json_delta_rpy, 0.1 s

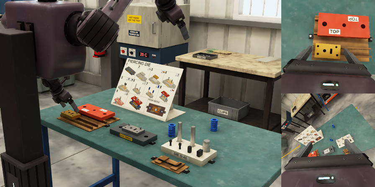R 322 -404 557, 69 12 -72, -29 -86 -42, 110. L 343 282 71, 52 -3 -86, -6 -100 0, 110. Base. Camera -762 -1142 724, 73 61 -31, 64 -76 0

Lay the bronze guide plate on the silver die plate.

{"right": {"position": {"x": 0.4, "y": 0.0, "z": -0.1}}, "left": {"position": {"x": -0.4, "y": 0.2, "z": -8.6}}}
